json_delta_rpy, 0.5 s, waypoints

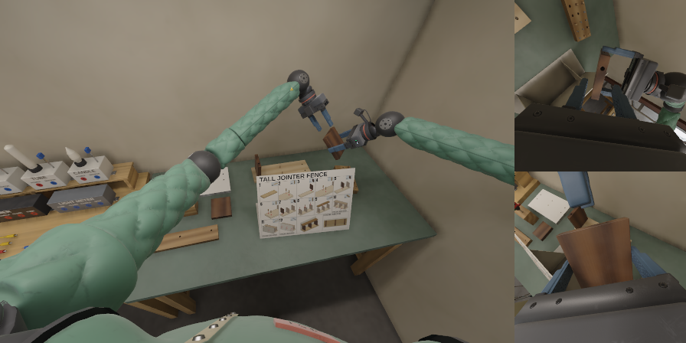R 823 -297 322, 35 61 -71, 87 -50 -1, 100. L 857 -238 385, -35 -61 -71, -35 -62 71, 45. Base. Camera 147 -2 859, 67 5 -74, 7 -100 0

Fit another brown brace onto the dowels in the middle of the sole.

{"right": {"position": {"x": -0.3, "y": -0.5, "z": 0.0}, "grip": 0.82}, "left": {"position": {"x": -38.9, "y": -65.8, "z": -78.2}, "rotation": {"roll": -0.4, "pitch": 0.9, "yaw": -0.1}}, "base": {"forward": -0.1, "left": 0.0, "turn_left": 0.0}}
